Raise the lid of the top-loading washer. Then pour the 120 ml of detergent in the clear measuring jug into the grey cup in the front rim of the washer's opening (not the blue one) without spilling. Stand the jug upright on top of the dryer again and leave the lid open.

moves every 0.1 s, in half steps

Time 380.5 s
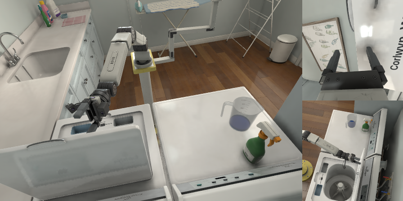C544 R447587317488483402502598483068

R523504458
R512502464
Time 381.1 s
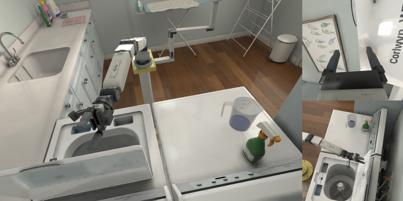C544 R450588310488483402503598483068

hold
R498506505505498497500
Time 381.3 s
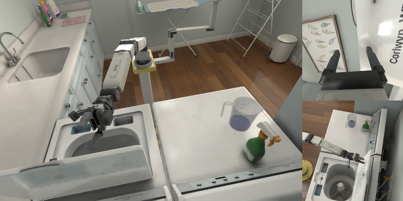C544 R450588310489484402503599483068

R499514512511498492500
R508522523520498487500
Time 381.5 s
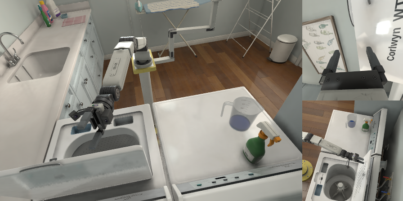C544 R450589311489489401506599488068

R522528533526496481500
R540528544529494478500
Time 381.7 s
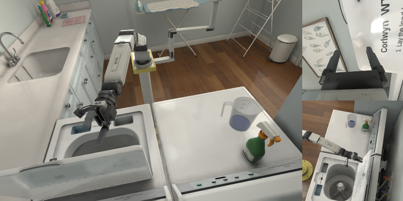C544 R453592315490500400514599498068

R553530553531492477500
R571528560531490477500
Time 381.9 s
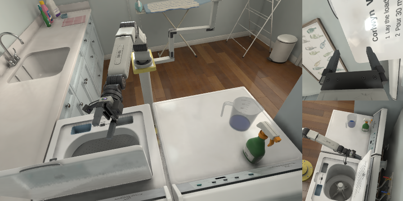C544 R459595321494511401522597509068

R580528564531490477500
R588528566531490477500
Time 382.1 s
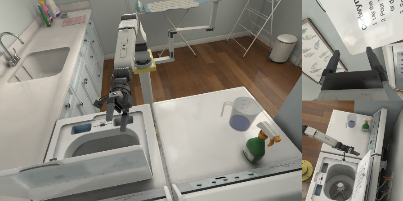C544 R468598328498522402529593520068

R591530567530490479500
R593530568530490479500
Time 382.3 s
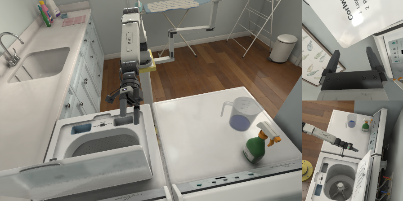C544 R477601335503532405535588531068

R593530568528488480500
R593530568528490480500
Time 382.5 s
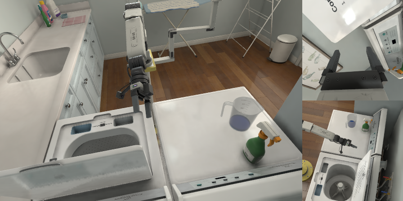C544 R487605342510541409540582541068

R591534569527490483500
R591534569527490483500
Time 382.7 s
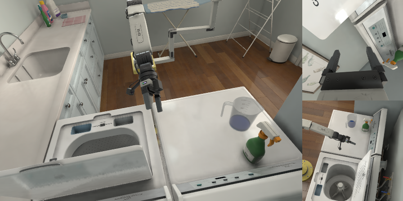C544 R496608350515549414543575550068

R591534569527490483500
R591536569528492485500
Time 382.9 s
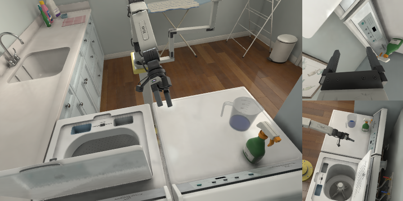C544 R506612357521556420546567559068

R591536569529492487500
R591538567530492488500
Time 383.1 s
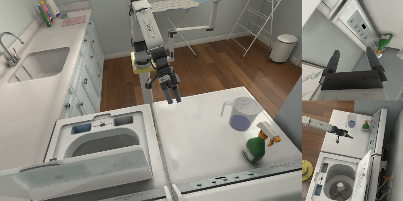C544 R515615364526563427547558566068

R591538567530492488500
R591542567531492490500
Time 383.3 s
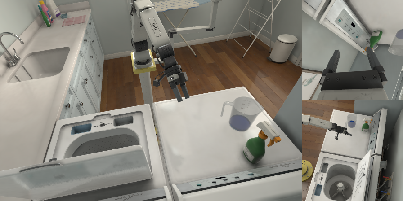C544 R524620371530569435547549574068

R591542567531492490500
R590544565532492492500
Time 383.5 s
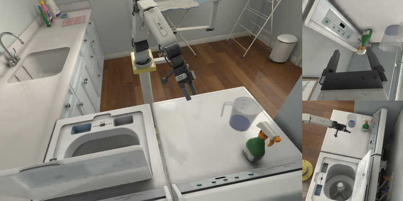C544 R534624378534575443546539580068

R590544563530492493500
R591546560529494496500
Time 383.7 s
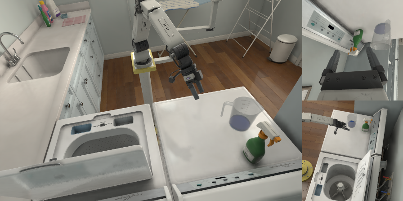C544 R543629385537580453545529584068

R590550558530494497500
R588554555530494497500
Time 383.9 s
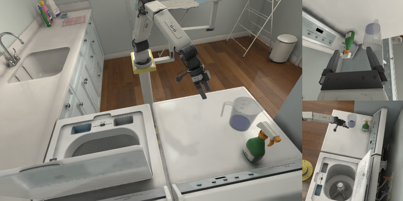C544 R552634391538584463544519588068

R586556551529496498500
R581560545528496501500
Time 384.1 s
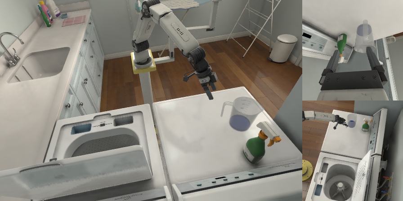C544 R561640396539588472543510590068

R574560537523496501500
R555552527517498502500
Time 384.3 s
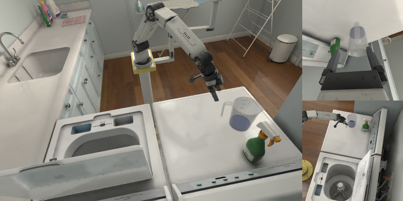C544 R569646399539590479541503591068

R534540516510498502500
R514522506
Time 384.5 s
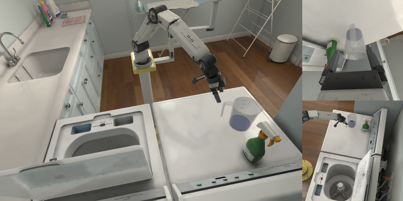C544 R571650401538591482541501591068

R505508502502500499500
hold
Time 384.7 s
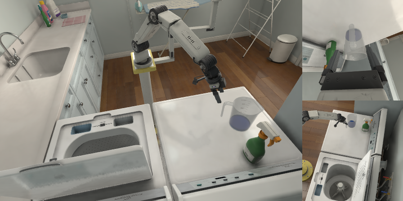C544 R572650401538591483541500591068

hold
R505516497500500500496
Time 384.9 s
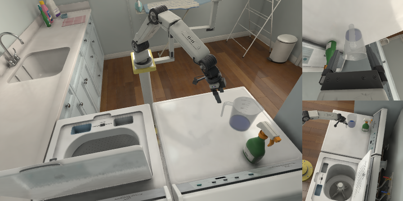C544 R572650401539591483541500591068

R511534494500500500490
R518552491
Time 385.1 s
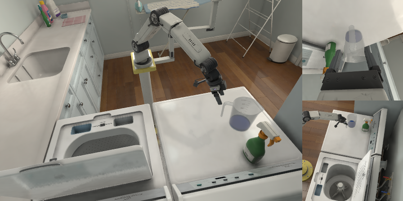C544 R573655400538591483541500591058

R521560489500498500494
R524564489
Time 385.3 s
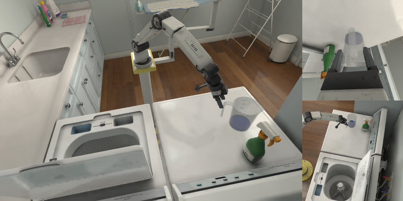C544 R576661399539591483540500591052

R522560490500500500497
R519548492
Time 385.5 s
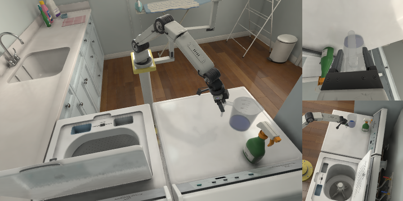C544 R578667398538591483541500591049

R512534493
R507516496
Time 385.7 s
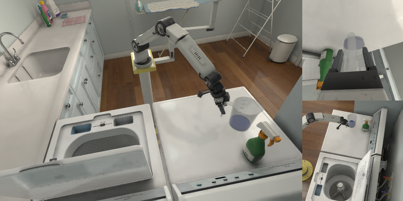C544 R579670397538591483541500591049

hold
hold
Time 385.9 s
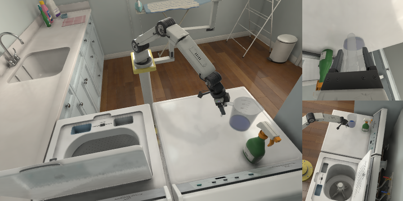C544 R579671397538591483541500591049

R500500500500500500460
R500500500500500500460
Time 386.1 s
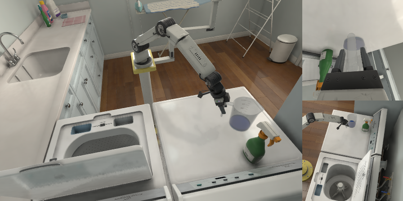C544 R579671397538591483541500591028

R500500500500500500461
hold
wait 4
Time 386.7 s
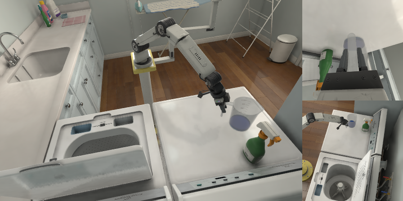C544 R579671397538591483541500591022

R500482500
R494464501
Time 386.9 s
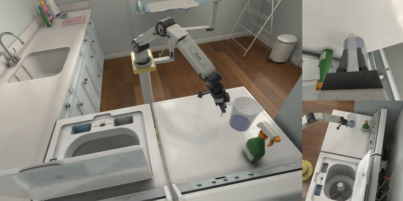C544 R579670398538591483541500591022

R469454501501498502500
R434458504502496504500
